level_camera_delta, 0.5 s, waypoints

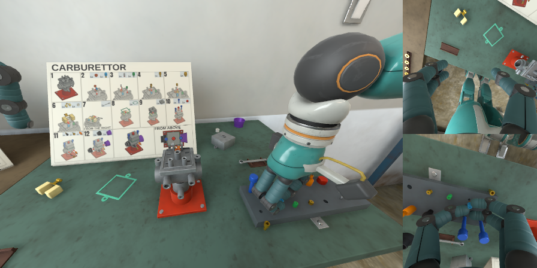R 151 245 170, 0 100 0, -91 0 -41, 0, tips 0 -9 130, 12 9 131, -12 6 129. L -272 61 133, 0 100 1, 88 0 48, 80, tips 0 49 146, 12 -48 146, -12 -48 146. Base. Head -9 29. Camera 281, 0 48 88, 100 0 0

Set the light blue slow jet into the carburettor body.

R484428501500434499501t500502498i500497499m500500500 L500500500500500500501t500500500i500500500m500500500 B500500500 E501500
